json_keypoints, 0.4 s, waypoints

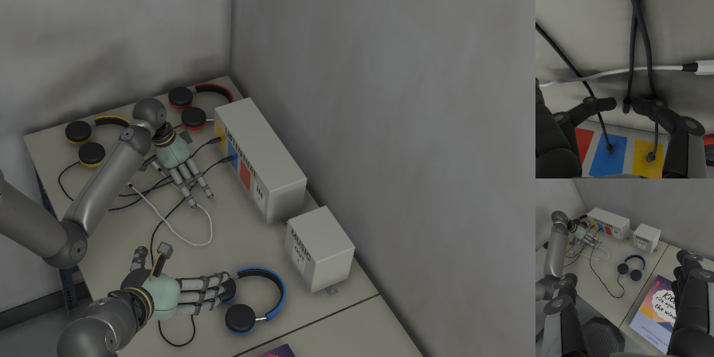R 467 18 1259, 44 72 -54, 84 -54 -2, 126, tips 0 -75 145, 23 74 147, 0 74 147, -23 74 147. L 506 567 860, 37 -3 -93, -29 95 -15, 18, tips 0 19 129, 23 -103 129, 0 -18 130, -23 -103 129. Base. Camera 458 -733 2374, 12 64 -76, 99 -11 6
{"right": {"points": [414.2, -68.1, 1323.3, 405.9, 57.2, 1260.2, 529.0, -21.4, 1257.2], "thumb": [0.0, -75.3, 145.1], "index": [23.0, 73.6, 146.7], "middle": [0.0, 73.6, 146.7], "ring": [-23.0, 73.6, 146.7]}, "left": {"points": [461.0, 570.3, 971.2, 500.2, 584.9, 857.1, 511.3, 548.5, 862.7], "thumb": [0.0, 18.6, 128.9], "index": [23.0, -102.6, 128.9], "middle": [0.0, -17.5, 130.3], "ring": [-23.0, -102.8, 129.0]}, "base": [0.0, 0.0, 0.000]}

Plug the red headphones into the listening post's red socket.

{"right": {"points": [413.9, -67.7, 1323.2, 405.6, 57.6, 1260.2, 528.8, -20.9, 1257.3]}, "left": {"points": [459.6, 570.1, 959.7, 500.8, 578.5, 846.6, 508.1, 554.6, 850.3], "thumb": [0.0, 12.9, 128.6], "index": [23.0, -102.7, 128.9], "middle": [0.0, -9.1, 130.4], "ring": [-23.0, -102.8, 129.2]}, "base": [0.1, 0.0, 0.000]}
